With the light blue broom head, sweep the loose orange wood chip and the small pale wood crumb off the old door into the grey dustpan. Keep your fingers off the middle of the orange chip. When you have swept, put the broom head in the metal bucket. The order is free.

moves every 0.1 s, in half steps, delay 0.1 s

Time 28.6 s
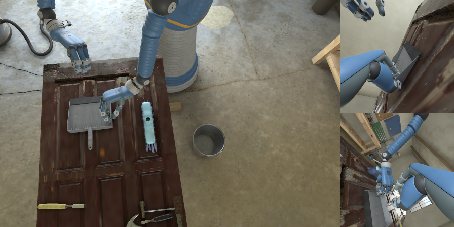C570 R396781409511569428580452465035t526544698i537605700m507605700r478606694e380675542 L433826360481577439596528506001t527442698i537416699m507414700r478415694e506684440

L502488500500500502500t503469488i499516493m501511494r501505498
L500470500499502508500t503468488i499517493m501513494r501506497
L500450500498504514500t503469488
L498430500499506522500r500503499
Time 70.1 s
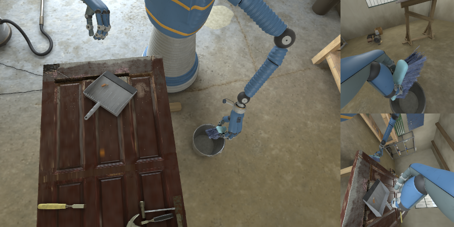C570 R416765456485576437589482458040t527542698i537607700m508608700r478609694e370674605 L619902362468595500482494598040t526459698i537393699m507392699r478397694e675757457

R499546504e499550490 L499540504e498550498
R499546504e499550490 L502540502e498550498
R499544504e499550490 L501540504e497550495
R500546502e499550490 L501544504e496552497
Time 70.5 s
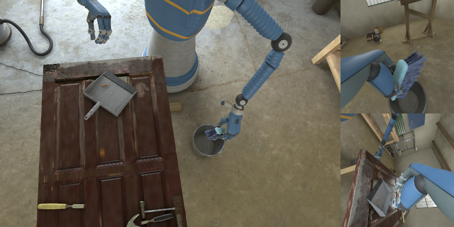C570 R416775456485576437589482457040t527542698i537607700m508608700r478609694e370683605 L619911362468595500482494598040t526459698i537393699m507392699r478397694e675766457

R500546502e499550490 L500544502e497552495
R499548504e499550490 L500544502e497552495
R499544504e499550492 L500542502e496550497
R499542504e499548492 L502538502e498548498
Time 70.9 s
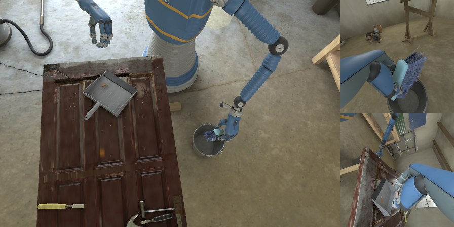C570 R416783456485576437589482457040t527542698i537607700m508608700r478609694e370691605 L619921362468595500482494598040t526459698i537393699m507392699r478397694e675774457

R499544504e499550490 L502540502e498550498
R499546504e499550490 L502542502e498552498
R500548502e499550490 L499544504e496552497
R500544502e501548490 L499540504e498548498
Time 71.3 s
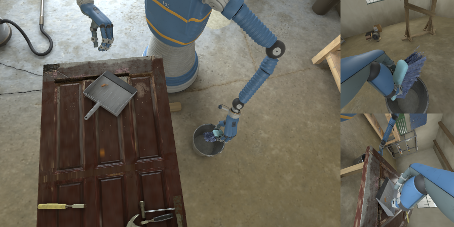C570 R416792456485576437589482457040t527542698i537607700m508608700r478609694e370700605 L619929362468595500482494598040t526459698i537393699m507392699r478397694e675783457

R500536502e503544492 L499532504e501540494
R499524504e503532494 L502522502e499530494
Re501518492
hold
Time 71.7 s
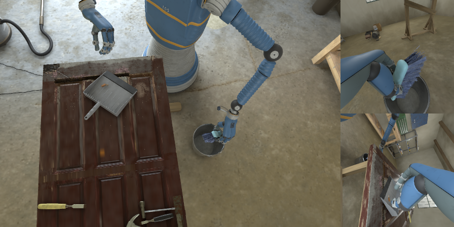C570 R416799456485576437589482457040t527542698i537607700m508608700r478609694e370708605 L619936363468595500482494598040t526459698i537393699m507392699r478397694e675790457

hold
hold
hold
hold
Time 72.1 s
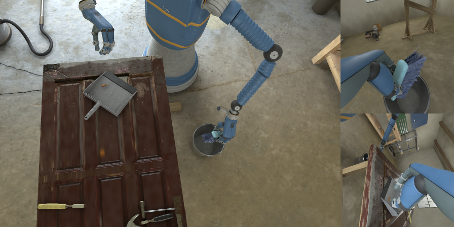C570 R416800456485576437589482458040t527542698i537607700m508608700r478609694e370708605 L619937362468595500482494598040t526459698i537393699m507392699r478397694e675791457

hold
hold
hold
hold
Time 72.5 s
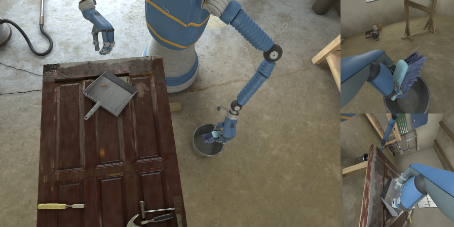C570 R416800456485576437589482457040t527542698i537607700m508608700r478609694e370708605 L619937362468595500482494598040t526459698i537393699m507392699r478397694e675791457

hold
hold
hold
hold
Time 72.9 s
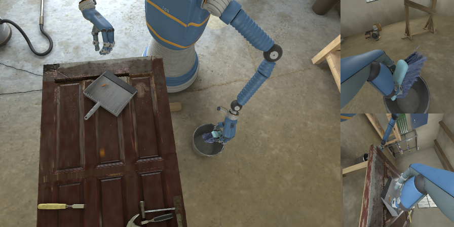C570 R416800456485576437589482457040t527542698i537607700m508608700r478609694e370708605 L619937362468595500482494598040t526459698i537393699m507392699r478397694e675791457

hold
hold
hold
hold
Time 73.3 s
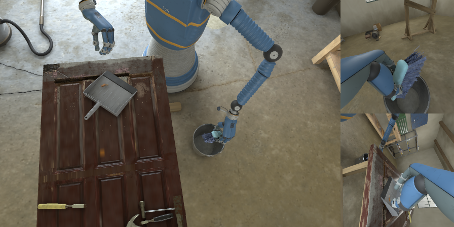C570 R416800456485576437589482457040t527542698i537607700m508608700r478609694e370708605 L619937362468595500482494598040t526459698i537393699m507392699r478397694e675791457

hold
hold
hold
hold
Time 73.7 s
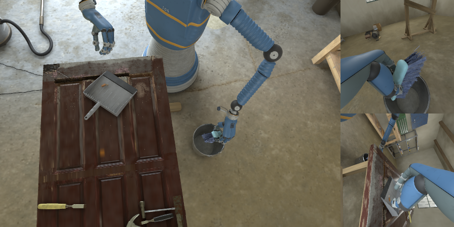C570 R416800456485576437589482457040t527542698i537607700m508608700r478609694e370708605 L619937362468595500482494598040t526459698i537393699m507392699r478397694e675791457

hold
hold
hold
hold
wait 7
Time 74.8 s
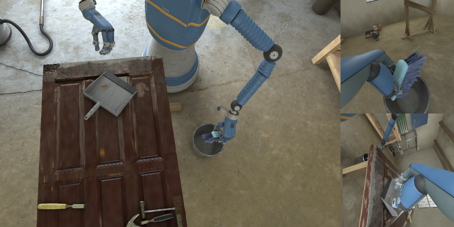C570 R416800456485576437589482457040t527542698i537607700m508608700r478609694e370709605 L619937362468595500482494598040t526459698i537393699m507392699r478397694e675791457

hold
hold
hold
hold
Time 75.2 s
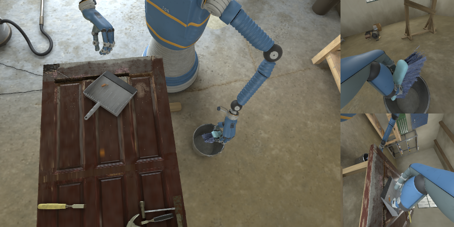C570 R416800456485576437589482457040t527542698i537607700m508608700r478609694e370709605 L619937362468595500482494598040t526459698i537393699m507392699r478397694e675791457

hold
hold
hold
hold
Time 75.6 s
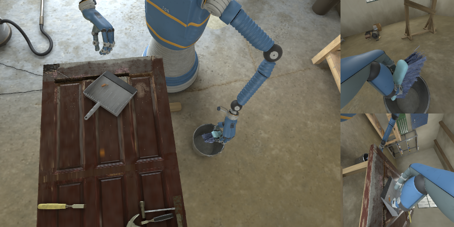C570 R416800456485576437589482457040t527542698i537607700m508608700r478609694e370709605 L619937362468595500482494598040t526459698i537393699m507392699r478397694e675791457

hold
hold
hold
hold
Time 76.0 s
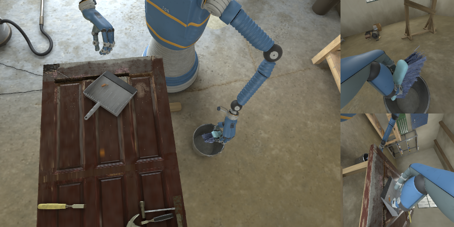C570 R416800456485576437589482457040t527542698i537607700m508608700r478609694e370709605 L619937362468595500482494598040t526459698i537393699m507392699r478397694e675791457

hold
hold
hold
hold
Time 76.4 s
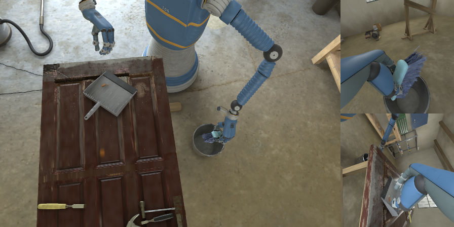C570 R416800456485576437589482457040t527542698i537607700m508608700r478609694e370709605 L619937362468595500482494598040t526459698i537393699m507392699r478397694e675791457

hold
hold
hold
hold
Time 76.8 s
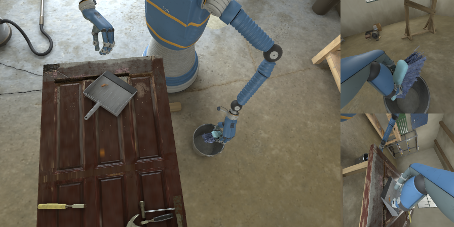C570 R416800456485576437589482457040t527542698i537607700m508608700r478609694e370709605 L619937362468595500482494598040t526459698i537393699m507392699r478397694e675791457

hold
hold
hold
hold
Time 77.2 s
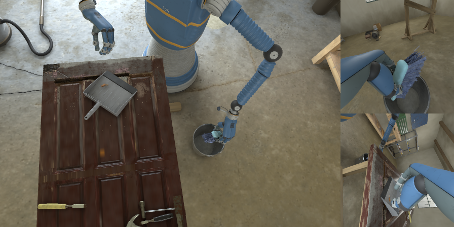C570 R416800456485576437589482457040t527542698i537607700m508608700r478609694e370709605 L619937362468595500482494598040t526459698i537393699m507392699r478397694e675791457

hold
hold
hold
hold
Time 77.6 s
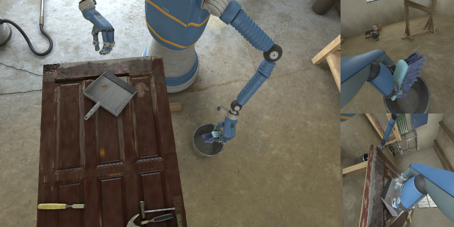C570 R416800456485576437589482457040t527542698i537607700m508608700r478609694e370709605 L619937362468595500482494598040t526459698i537393699m507392699r478397694e675791457

hold
hold
hold
hold
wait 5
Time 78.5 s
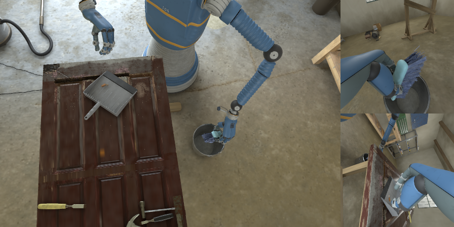C570 R416800456485576437589482457040t527542698i537607700m508608700r478609694e370709605 L619937362468595500482494598040t526459698i537393699m507392699r478397694e675791457

hold
hold
hold
hold
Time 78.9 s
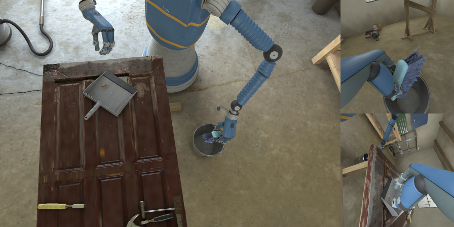C570 R416800456485576437589482457040t527542698i537607700m508608700r478609694e370709605 L619937362468595500482494598040t526459698i537393699m507392699r478397694e675791457

hold
hold
hold
hold
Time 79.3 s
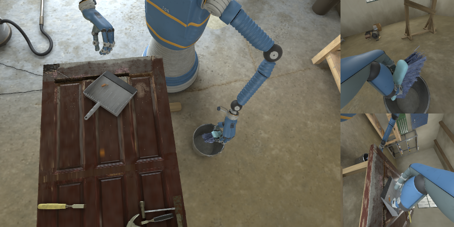C570 R416800456485576437589482457040t527542698i537607700m508608700r478609694e370709605 L619937362468595500482494598040t526459698i537393699m507392699r478397694e675791457

hold
hold
R499500504 L499496504
R499510504e499514490 L500506502e498516498
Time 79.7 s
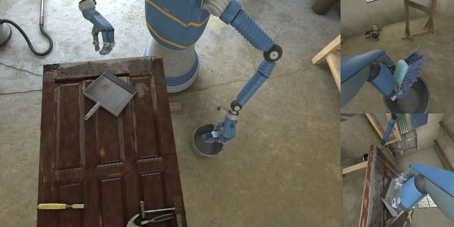C570 R416800456485576437589482457040t527542698i537607700m508608700r478609694e370709605 L619937362468595500482494598040t526459698i537393699m507392699r478397694e675791457

R499528504e499530490 L500524502e498534498
R500546502e499548490 L502542502e496552497
R500556502e498558490 L499554504e496562499
R500556502e496560489 L502556502e496564499
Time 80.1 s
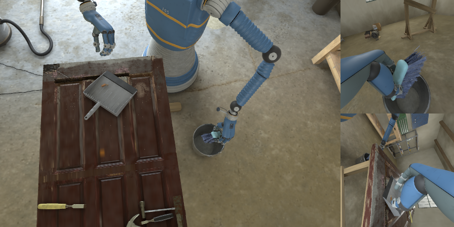C570 R416804456485576437589482457040t527542698i537607700m508608700r478609694e370713605 L619941362469595500482494598040t527459698i537393699m507392699r478397694e675795457

R499550504e497556492 L500548502e496558499
R499538504e501546494 L502534502e500544498
Re503528494 L500514502e501526496
Le499512494
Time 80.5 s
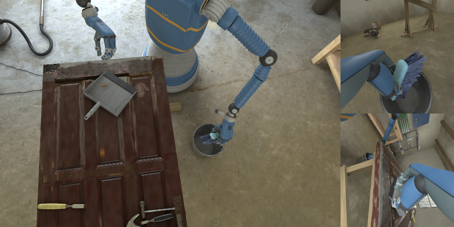C570 R416814456485576437589482457040t527542698i537607700m508608700r478609694e370723605 L619951362468595500482494598040t527459698i537393699m507392699r478397694e675805457

R500496502
hold
hold
hold
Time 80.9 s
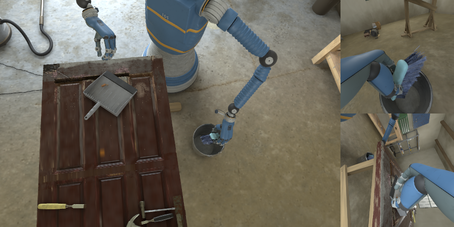C570 R416815456485576437589482458040t527542698i537607700m508608700r478609694e370724605 L619952363468595500482494598040t526459698i537393699m507392699r478397694e675806457

hold
hold
hold
hold
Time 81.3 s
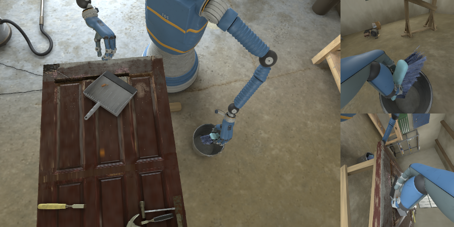C570 R416815456485576437589482457040t527542698i537607700m508608700r478609694e370724605 L619952362468595500482494598040t527459698i537393699m507392699r478397694e675806457

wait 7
L499514508500494500500
L498536512498486498500
L496562516498482498500
L494574515499480496500
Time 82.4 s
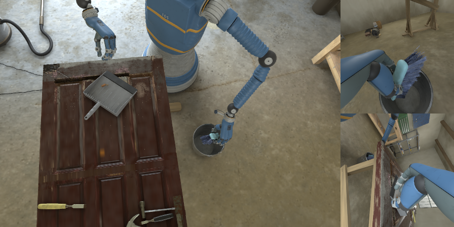C570 R416815456485576437589482457040t527542698i537607700m508608700r478609694e370724605 L619954363469595499480494598040t526459698i537393699m507392699r478397694e675809458

L492578511499484496500
L491574507499488494500e464596527
L494568501501494494500e460592526
L494564501501496494500e458586526
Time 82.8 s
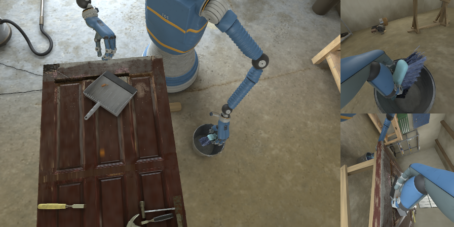C570 R416815456485576437589482457040t527542698i537607700m508608700r478609694e370724605 L618969365471596496469495595040t527459698i537393699m507392699r478397694e670826463

L492554499501500494500e458574522
L492546499501500494500
L492534497e464552513
L493526495499498494500e467550515
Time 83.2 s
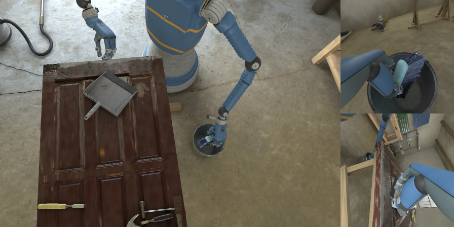C570 R416815456485576437589482457040t527542698i537607700m508608700r478609694e370724605 L616980364474597498468494595040t527459698i537393699m507392699r478397694e663838466

L492520497e468554526
L492516497501498496500e468552528
L496510499501500496500e477538521
hold
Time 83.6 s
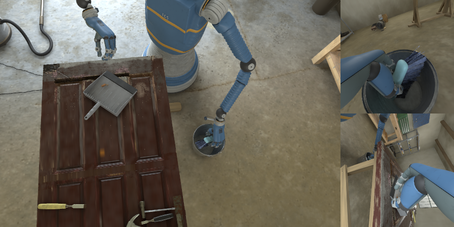C570 R416815456485576437589482457040t527542698i537607700m508608700r478609694e370724605 L615986364477597499467494594040t527459698i537393699m507392699r478397694e658846469

Lt502469491
hold
hold
hold
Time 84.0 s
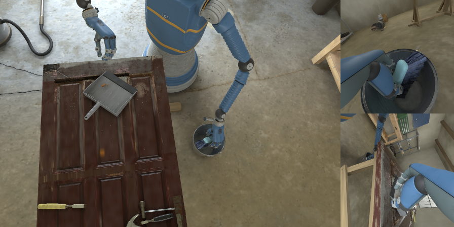C570 R416815456485576437589482458040t527542698i537607700m508608700r478609694e370724605 L615987363478598499468494594040t526459698i537393699m507392699r478397694e657849471

hold
L500492502
L498490502
hold
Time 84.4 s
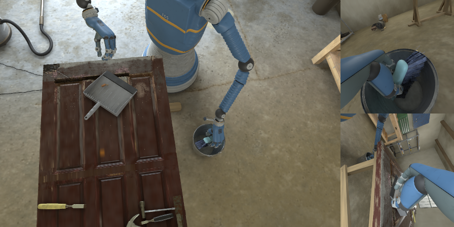C570 R416815456485576437589482457040t527542698i537607700m508608700r478609694e370724605 L615987363478598499468494594040t526459698i537393699m507392699r478397694e657849471

hold
hold
hold
hold
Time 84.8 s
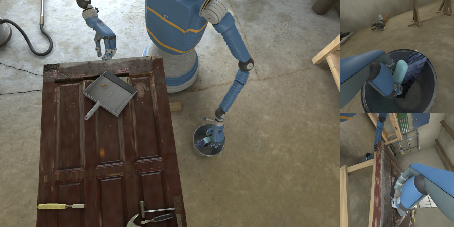C570 R416815456485576437589482457040t527542698i537607700m508608700r478609694e370724605 L615986363478598498467494594040t526459698i537393699m507392699r478397694e657849471

hold
hold
hold
hold
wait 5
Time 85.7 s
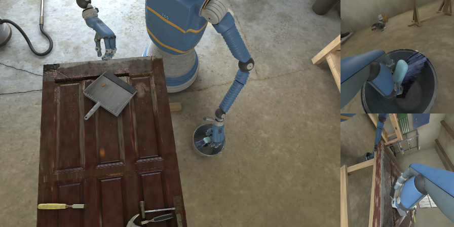C570 R416815456485576437589482457040t527542698i537607700m508608700r478609694e370724605 L615986363478598498468494594040t526459698i537393699m507392699r478397694e657848471

hold
hold
hold
hold
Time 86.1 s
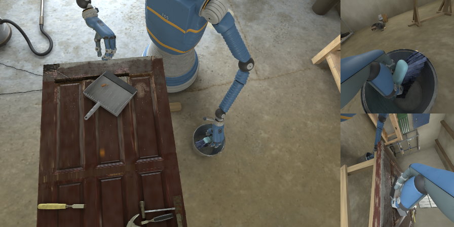C570 R416815456485576437589482457040t527542698i537607700m508608700r478609694e370724605 L615986363478598498468494594040t526459698i537393699m507392699r478397694e657848471

hold
hold
hold
hold
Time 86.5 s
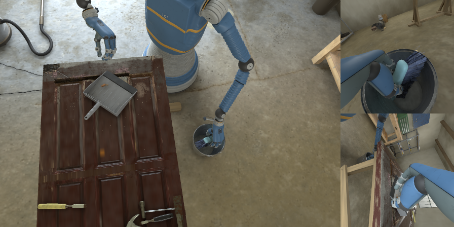C570 R416815456485576437589482457040t527542698i537607700m508608700r478609694e370724605 L615986363478598498468494594040t526459698i537393699m507392699r478397694e657848471

Lt504468491i499522493m500512496
hold
hold
hold
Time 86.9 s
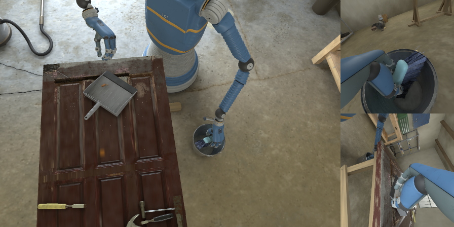C570 R416815456485576437589482457040t527542698i537607700m508608700r478609694e370724605 L615986363478598498468494594040t526459698i537393699m507392699r478397694e657848471

hold
hold
hold
hold
